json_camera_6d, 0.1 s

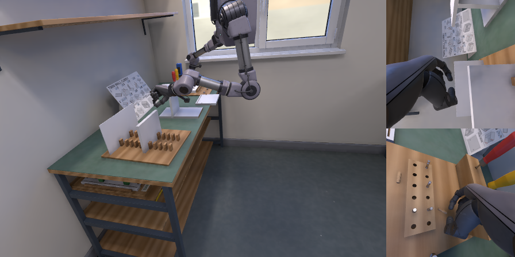R -8 -427 2012, 26 74 62, -76 56 -34, 7, tips 15 31 109, 22 62 110, 5 43 74, -11 40 66, -27 38 59. L -213 -127 1122, -73 68 12, 41 57 -71, 6, tips 16 -31 108, 22 -62 110, 5 -43 74, -11 -40 66, -27 -38 59. Base. Camera 1417, -11 -88 -47
{"right": {"position": [-0.008, -0.427, 2.012], "rotation": [0.602, 0.383, -0.701, -0.756, 0.556, -0.345], "gripper": 0.007, "thumb": [0.015, 0.031, 0.109], "index": [0.022, 0.062, 0.110], "middle": [0.005, 0.043, 0.074], "ring": [-0.011, 0.040, 0.066], "little": [-0.027, 0.038, 0.059]}, "left": {"position": [-0.213, -0.127, 1.122], "rotation": [0.551, 0.464, 0.694, 0.412, 0.572, -0.710], "gripper": 0.006, "thumb": [0.016, -0.031, 0.108], "index": [0.022, -0.062, 0.110], "middle": [0.005, -0.043, 0.074], "ring": [-0.011, -0.040, 0.066], "little": [-0.027, -0.038, 0.059]}, "base": [0.000, 0.000, 0.000]}

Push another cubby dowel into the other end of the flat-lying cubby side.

{"right": {"position": [-0.009, -0.425, 2.011], "rotation": [0.592, 0.378, -0.712, -0.763, 0.547, -0.343], "gripper": 0.007, "thumb": [0.015, 0.030, 0.109], "index": [0.022, 0.062, 0.110], "middle": [0.005, 0.043, 0.074], "ring": [-0.011, 0.040, 0.066], "little": [-0.027, 0.038, 0.059]}, "left": {"position": [-0.213, -0.127, 1.122], "rotation": [0.551, 0.464, 0.693, 0.412, 0.571, -0.710], "gripper": 0.007, "thumb": [0.016, -0.031, 0.108], "index": [0.022, -0.062, 0.110], "middle": [0.005, -0.043, 0.074], "ring": [-0.011, -0.040, 0.066], "little": [-0.027, -0.038, 0.059]}, "base": [0.000, 0.000, 0.000]}
